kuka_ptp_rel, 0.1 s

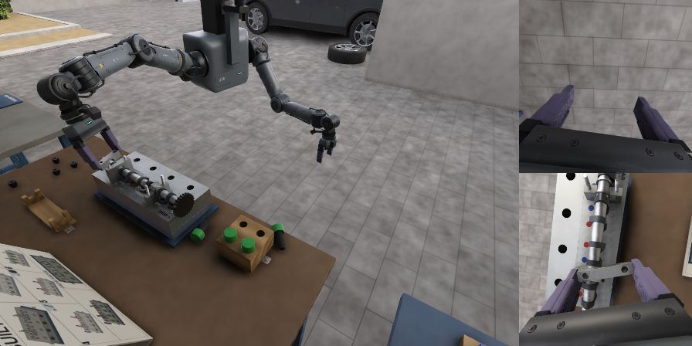R joints -33 126 -28 36 -11 83 -94, 413 -807 1060, 30 15 -94, 45 -89 0, 79. L joints 34 -4 -5 64 -1 -98 7, 615 183 667, 0 0 -100, 0 100 0, 94. Torso joints 277. Base. Camera 1196 -1005 1526, -53 59 -61, 74 67 1

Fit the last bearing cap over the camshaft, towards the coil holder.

R: PTP_REL {A1 -2.80, A2 1.23, A3 3.14, A4 -0.86, A5 -0.90, A6 -1.03, A7 3.71}
R: GRIP(69.0)
L: PTP_REL {A1 0.04, A2 0.01, A3 0.01, A4 -0.05, A5 0.00, A6 0.02, A7 -0.01}
